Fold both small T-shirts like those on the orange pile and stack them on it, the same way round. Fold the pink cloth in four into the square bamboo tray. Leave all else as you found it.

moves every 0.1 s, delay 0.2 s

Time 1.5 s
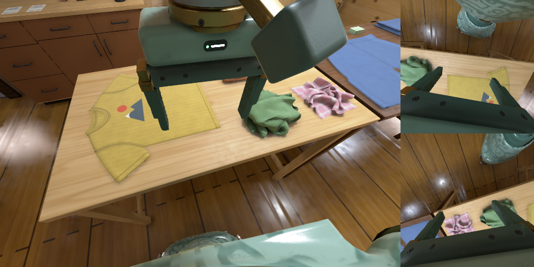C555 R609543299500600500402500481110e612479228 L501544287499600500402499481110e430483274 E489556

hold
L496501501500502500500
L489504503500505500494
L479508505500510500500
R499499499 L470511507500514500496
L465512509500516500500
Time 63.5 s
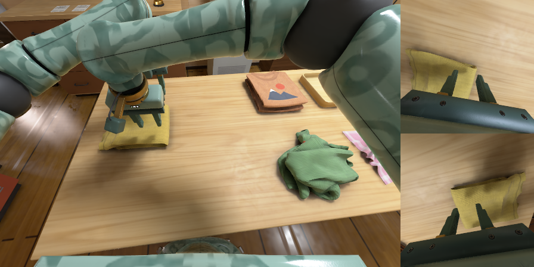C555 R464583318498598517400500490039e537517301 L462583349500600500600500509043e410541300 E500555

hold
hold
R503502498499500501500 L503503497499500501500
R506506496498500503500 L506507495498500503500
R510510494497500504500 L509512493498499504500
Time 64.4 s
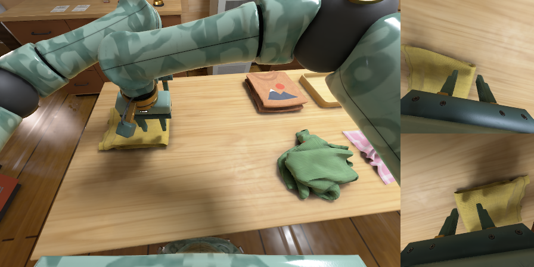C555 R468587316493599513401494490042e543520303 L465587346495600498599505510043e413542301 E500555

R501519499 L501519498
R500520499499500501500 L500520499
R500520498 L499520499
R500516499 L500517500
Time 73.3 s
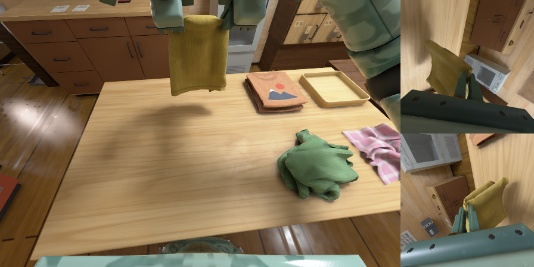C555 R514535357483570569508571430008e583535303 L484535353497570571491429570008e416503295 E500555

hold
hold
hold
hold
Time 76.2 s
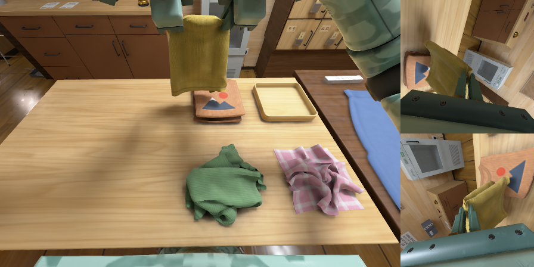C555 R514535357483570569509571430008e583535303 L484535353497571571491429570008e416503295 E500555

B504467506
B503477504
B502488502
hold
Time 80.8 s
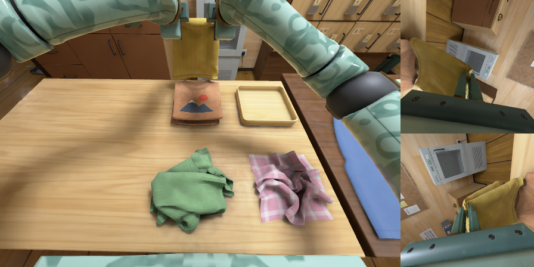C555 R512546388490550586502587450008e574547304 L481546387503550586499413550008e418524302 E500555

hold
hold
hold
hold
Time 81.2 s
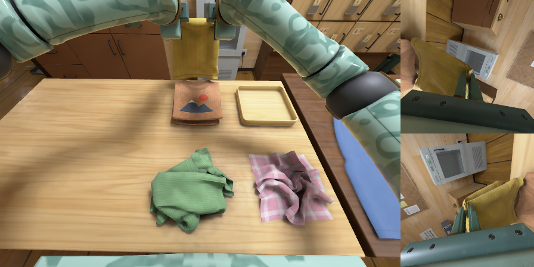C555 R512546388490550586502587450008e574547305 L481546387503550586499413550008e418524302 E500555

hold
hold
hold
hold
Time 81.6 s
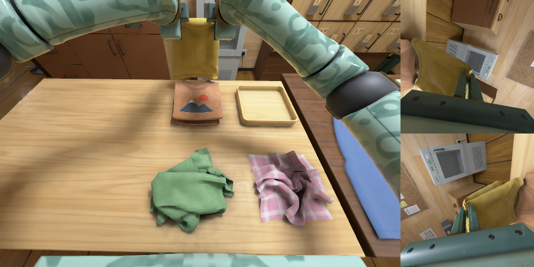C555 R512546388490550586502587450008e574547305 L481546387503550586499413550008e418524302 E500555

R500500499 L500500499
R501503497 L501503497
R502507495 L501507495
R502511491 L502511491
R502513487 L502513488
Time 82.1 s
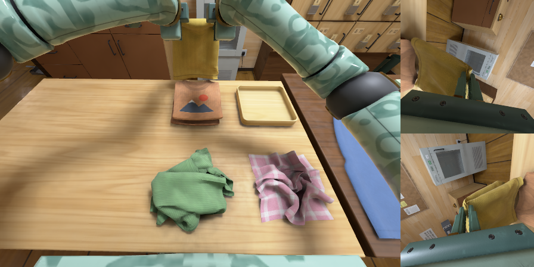C555 R512546387490550586502587450008e575548304 L482546387503550587499413550008e418524302 E500555

R502511483 L502511484
R501509481499500500500 L501508481499500500500
R500507479498500500500 L500507479e492498497
R500508479 L500508479498500500500
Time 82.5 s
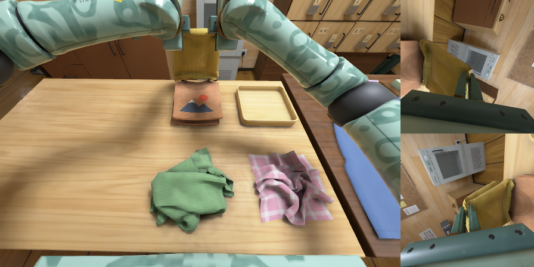C555 R513551383490550586502587450008e578552303 L482551382503550587499413550008e416526302 E500555

R500509481498501500500 L501509480
R500511482498500500500 L500511481498500500500
R500512482497500500500 L500512483498499500500
R501513482 L501512483498500500500
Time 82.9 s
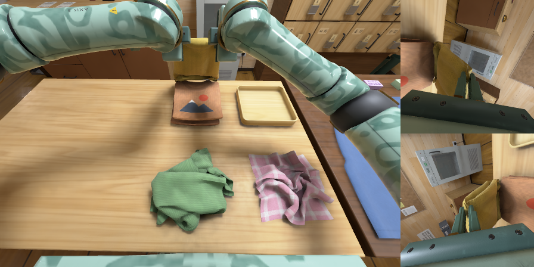C555 R513555375490552585501586448008e580555302 L483555374504552585499415552008e413526301 E500555

R501514482498500500500 L501513482498500500500
R500514483498500500500 L500514483497500500500
R499513483497500499500 L500514483
R500513483 L500514483498500500500
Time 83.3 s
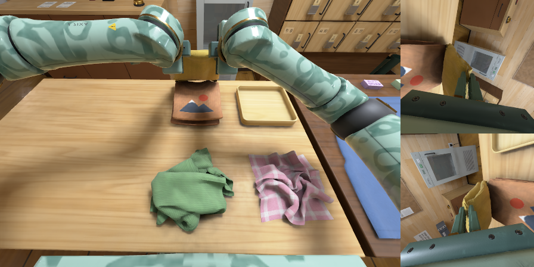C555 R513561367490554583501584446008e583559300 L483560367504554584499416554008e411528301 E500555

R500514483498500500500 L500514483498500500500
R500514483498500500500 L500514484498500500500
R500514484498500500500 L500514484498500500500
R500515484498500500500 L500514484
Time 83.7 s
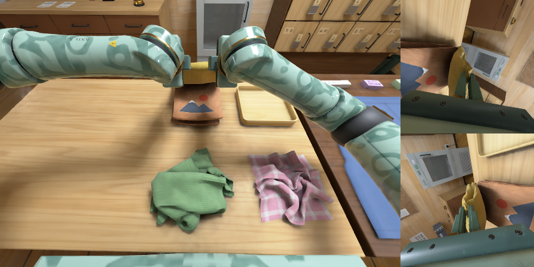C555 R513567361490557582501582443008e584563298 L483566360504557582499418557008e410530300 E500555

R500515484498500500500 L500514484498500500500
R500515484498500500500 L500515484e500502500
R500515485498500500500 L500515485498499500500e501502501
R501515485498500499500 L501515485497500500500
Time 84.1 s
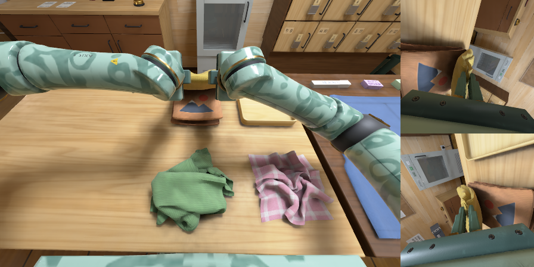C555 R513573354490559580501581441008e585567296 L483573353504559581499419559008e409533300 E500555

R501515485497500499500 L501515485497500500500
R500515485497500500500 L500515485497500500500
R500515484 L500515485
R500515484498500500500e503506495 L500516484498500500500
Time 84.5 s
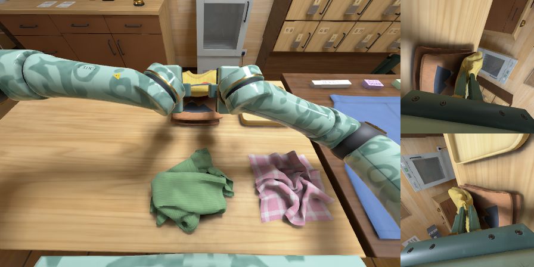C555 R513579348490562578502579438008e586570294 L483579347504562579499421562008e409534300 E500555

R500515484497500500500 L501516484497500500500
R499515485496500499500 L500514485497500500500
R499512487 L500512487497500500500
R500508491498500500500 L499509490
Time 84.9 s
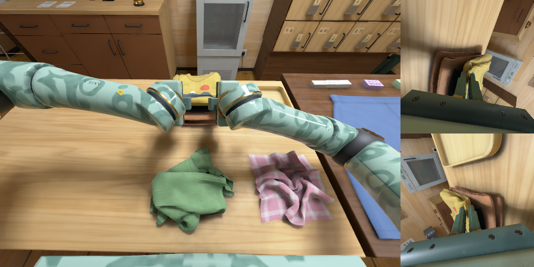C555 R513585342490564576501577436008e588573291 L483586341504564576499424565008e410538300 E500555

R500504495 L500504495499500500500
L500501498
hold
hold
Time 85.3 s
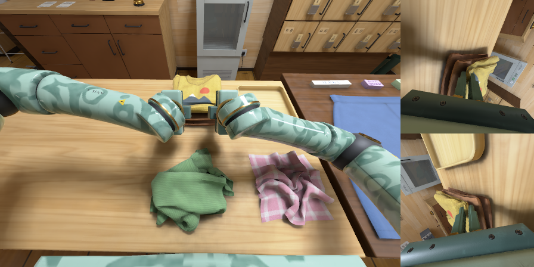C555 R513589338490566574501575433008e588576290 L483590337504566575499425567008e410540300 E500555

hold
R500500497503500500500 L500500498503500500500
R501501496506500500500 L500500496506500500500
R501501495508500500500 L501501495508500500500
R501501495508500500510 L501501495508500500511
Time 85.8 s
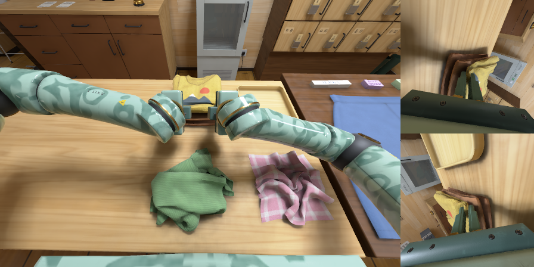C555 R513590337490565575501576434008e588576290 L483590337504565576499424565008e410540300 E500555

L500499498505500500500
R500500500501500500517 L500500499501500500513
R500498501 L500497501
R500499499499500500503 L500498499
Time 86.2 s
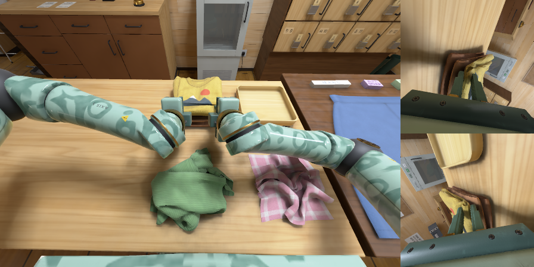C555 R513589336490557582501582443017e589578288 L483590335504557582499418557019e411543301 E500555

R501498494 L500497494
R501498489 L500496489
R501496484 L501494485
R500493481 L501492482
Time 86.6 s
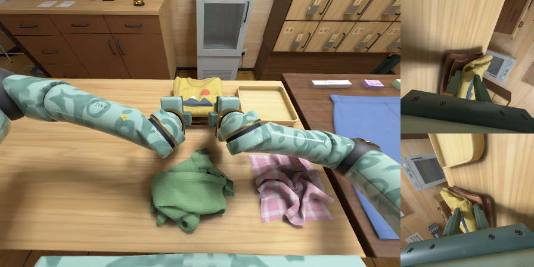C555 R514588335490557582501582443031e589578288 L483589334504558582499418558031e411542301 E500555

R500486478 L501486478e507490503
R501480476 L500480475
R501480480 L500480480
R501484487 L500483486
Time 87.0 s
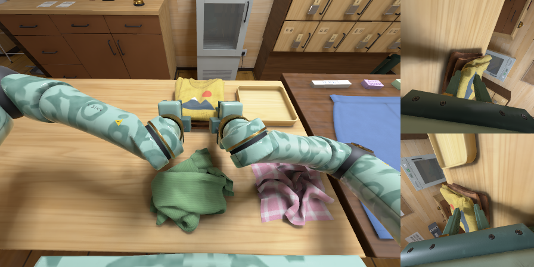C555 R514585328490557581501582443031e587581286 L483585327504557582499418558031e413541301 E500555

R500486491 L500486490
R500486491 L501486491
R494483490502498500500e458534476 L501486491
R496488490501499500500e429559445 L501489492
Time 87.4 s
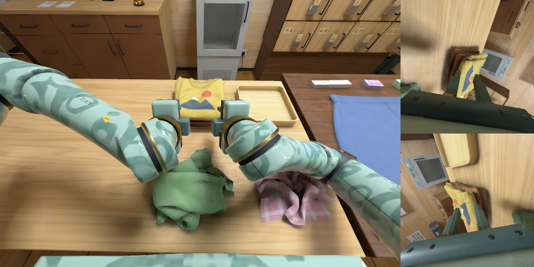C555 R514578321489557581501582443031e580586285 L483578321504557582499418558031e415534302 E500555

R502499503500500500500 L501504505
hold
hold
hold
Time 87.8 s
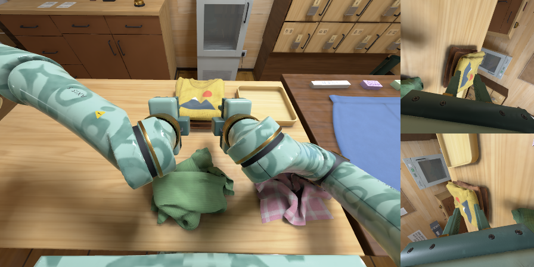C555 R514576321490557582501582443031e579587286 L484575319504557582499418557031e417531303 E500555

hold
R501501502e502497502
Re504493505
Re505490506
Re505490505
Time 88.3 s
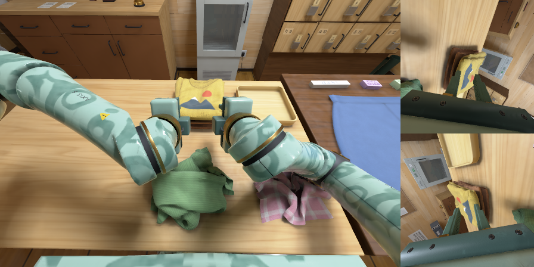C555 R514576321489557582501582443031e579587286 L483576320504557582499418557031e416533303 E500555

hold
hold
hold
hold
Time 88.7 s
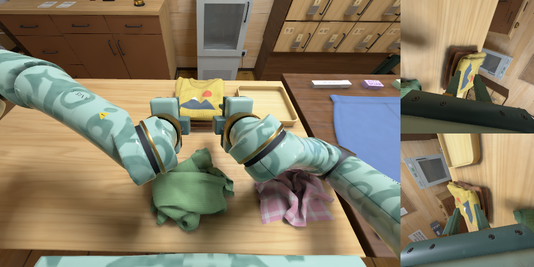C555 R514575321489556582501582443031e580584287 L483576320504557582499418557031e416532303 E500555

hold
Re506487508
R499500499e513471516
Re516460520
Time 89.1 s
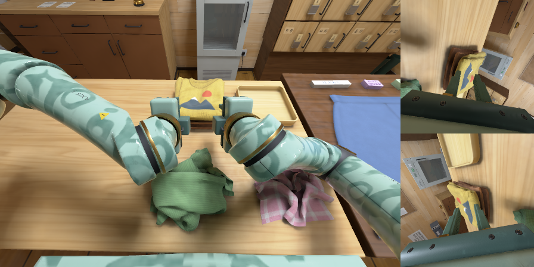C555 R514575321489557582501582443031e580584287 L483576320504557582499418558031e416532303 E500555

Re515456520
Re512455518
R500500499e510453516
Re507453513
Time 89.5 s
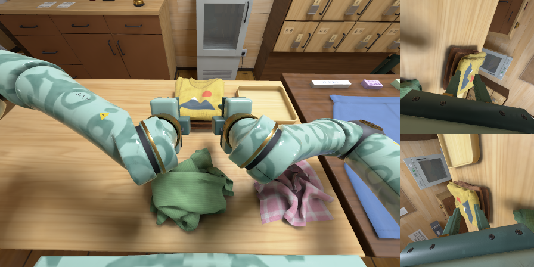C555 R514575321490556582501583444031e586569294 L483576320504557582499418558031e416532303 E500555

Re504453510
R500500499e502453509
Re498453507
Re496455505
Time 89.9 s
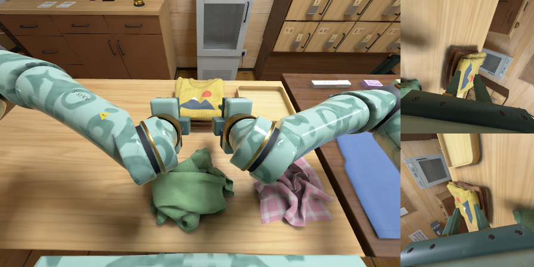C555 R514576321490556582501583444031e588550300 L483576320504557582499418558031e416532303 E500555

R500499499499500500500e498469502
hold
hold
hold
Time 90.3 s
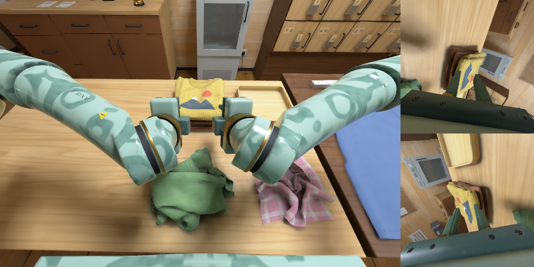C555 R515575321489556582501583444031e587533302 L483576320504557582499418557031e416532303 E500555

R500500499499500499503 L499499499500500500504
R501499499497500499500 L497498499498500500500
R503497498495500499508 L495496499495500500505
R506495497491501499500 L492495499491500501500
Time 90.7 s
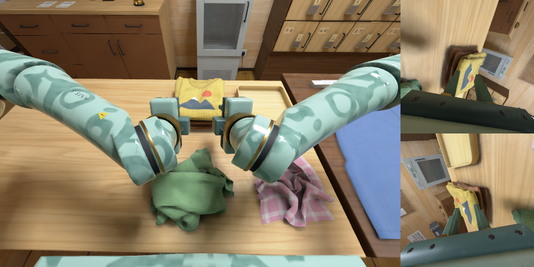C555 R515575321490557581501582443034e587533302 L483576319504558582499418558035e416532302 E500555

R508493495488501498505 L490493498488499501505
R509493494487501498500 L488492497487499501500
R509493493487501498505 L488492497487499501505
R509493493487502498500 L487493496487500501500
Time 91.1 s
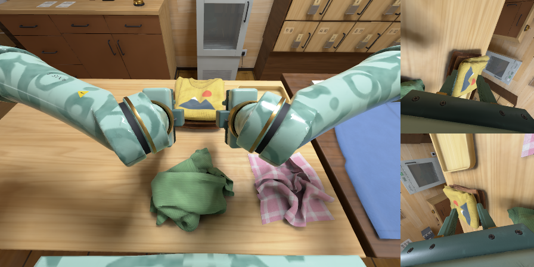C555 R517573320492568573502573432044e590529300 L480574319502568573499427568044e410530300 E500555

R510493493486502498505 L487493496487500501506
R510493492487501498500 L487493495487499501500
R510493492487501498505 L488493495487499501505
R509494491487502498500 L488493494487499501500
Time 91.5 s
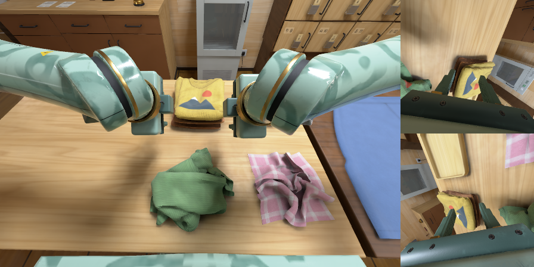C555 R521571317496581558502559419054e595523297 L474571318501581559499441581055e403526297 E500555

R509494490487502498505 L488493493487499500504
R509493488487501498500 L487493492487500500500
R509493486486500499504 L487494490487500500504
R509493484486500499500 L487494486487500500500
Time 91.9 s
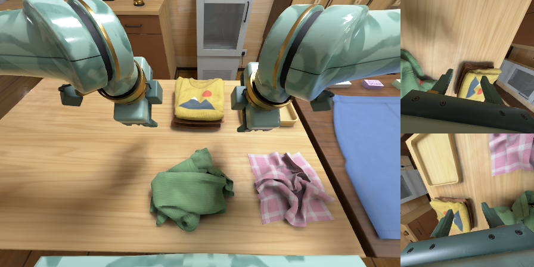C555 R525568313499591542502542409064e598519295 L469568315500590543499457590064e398523293 E500555

R509494480486500499505 L486493483486500500505
R509493477487500499500 L486493479486500500500
R508493474487500500504 L485494477487500500504
R508494472486500500500 L485495475487500500500
